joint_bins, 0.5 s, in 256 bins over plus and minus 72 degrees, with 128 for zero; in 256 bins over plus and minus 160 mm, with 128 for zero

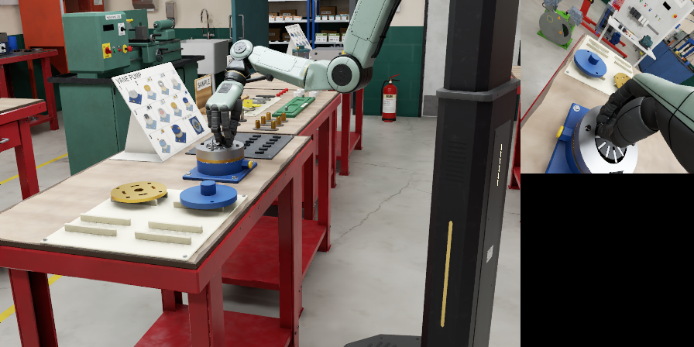R joints -4 14 88 41 -101 -84, 521 163 100, -1 6 -100, -11 99 6, 0, tips 19 45 148, 31 64 150, 8 64 150, -13 51 68. Torso joints 813. Base. Camera -507 1352 490, 58 -76 -30, -80 -60 -2

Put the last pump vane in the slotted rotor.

128 128 127 128 129 127 3 127 118 131 129 134 130 129 133 130 128 128 128 128 128 128 128
